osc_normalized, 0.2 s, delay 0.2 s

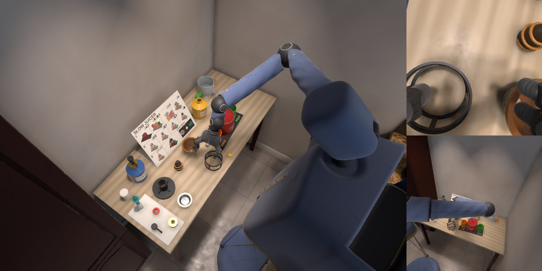R 611 -106 137, 6 27 -96, 94 32 15, 98, tips 0 -61 176, 15 59 178, -15 59 178. Base. Camera 103 435 1418, 39 -40 -83, -72 -69 0

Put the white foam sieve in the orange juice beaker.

[-0.103, 0.302, -0.087, -0.074, -0.037, 0.112, -0.29, 0.000, 0.000, 0.000, 0.000, 0.000, 0.000, 0.000, 0.000, 0.000, 0.000, 0.000, 0.000]
